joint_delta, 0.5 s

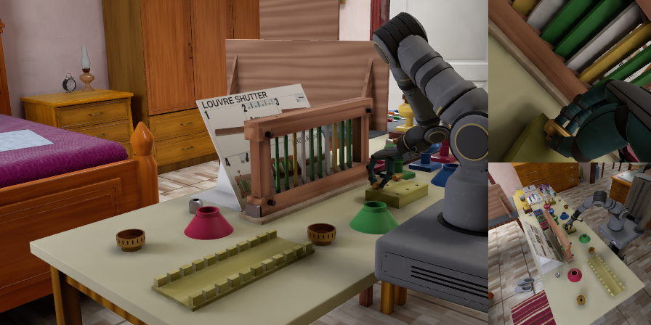R joints 7 46 -51 119 -65 -62 51, 414 -275 50, 21 -1 -98, 98 -7 21, 10, tips 13 27 104, 21 49 106, 5 50 105. Torso joints 520. Base. Camera -262 1008 479, 64 -72 -25, -75 -66 -3

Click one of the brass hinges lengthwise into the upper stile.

R419380395441318542688490t501512496i498492497m500493497 T501 B500500500
